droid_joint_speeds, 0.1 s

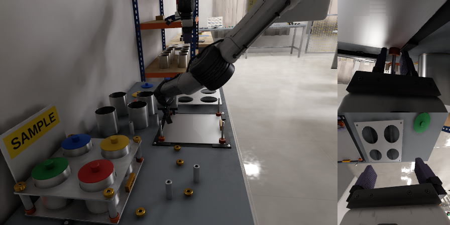R joints -42 119 15 137 82 -54 64, 331 -338 325, 0 0 -100, 0 -100 0, 94. L joints 46 13 -91 67 86 -39 123, 443 -66 28, -9 -61 -79, 99 -15 0, 34. Torso joints 537. Base. Camera 421 908 471, 3 -91 -42, -100 0 -5

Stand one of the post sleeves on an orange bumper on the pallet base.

[-0.01, 0.01, 0.01, 0.00, 0.00, 0.01, 0.00, 0.00, 0.11, 0.11, -0.02, 0.28, -0.12, -0.06, 0.27, 0.64, 0.000, 0.000, 0.000, 0.00]
